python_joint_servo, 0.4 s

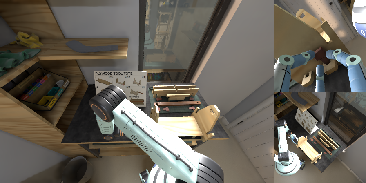R joints -35 59 109 -37 95 -21, 256 22 71, -31 -95 -5, -30 15 -94, 30, tips 0 -22 147, 20 11 147, -21 12 147. Torso joints 302. Base. Camera 46 181 696, 65 -25 -72, -37 -93 0
arm.servo_j([-0.616, 1.030, 1.897, -0.649, 1.662, -0.371])
arm.gripper.move(0.030)
arm.move_thumb(0.000, -0.022, 0.147)
arm.move_index(0.020, 0.011, 0.147)
arm.move_middle(-0.021, 0.012, 0.147)
torso.move(0.302)
base.move(0.000, 0.000, 0.000)

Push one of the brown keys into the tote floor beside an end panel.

arm.servo_j([-0.630, 0.879, 2.009, -0.671, 1.505, -0.611])
arm.gripper.move(0.011)
arm.move_thumb(0.000, -0.012, 0.147)
arm.move_index(0.012, 0.006, 0.147)
arm.move_middle(-0.012, 0.007, 0.147)
